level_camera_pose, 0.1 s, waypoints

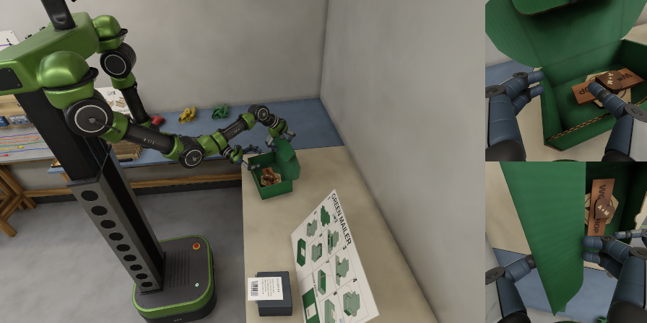R 112 806 1064, 15 99 3, -96 15 -24, 40, tips 0 -28 129, 12 29 131, -12 29 131. L 0 898 1105, 98 21 -1, -8 32 -95, 65, tips 0 41 140, 12 -40 141, -12 -40 141. Base. Camera 992, -6 63 77, 100 10 0
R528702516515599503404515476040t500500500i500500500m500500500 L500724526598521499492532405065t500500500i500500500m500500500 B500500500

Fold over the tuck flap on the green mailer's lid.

R527693516522597505406523477043t500498500i500502500m500502500 L500726526598519500494534406067t500501499i500501500
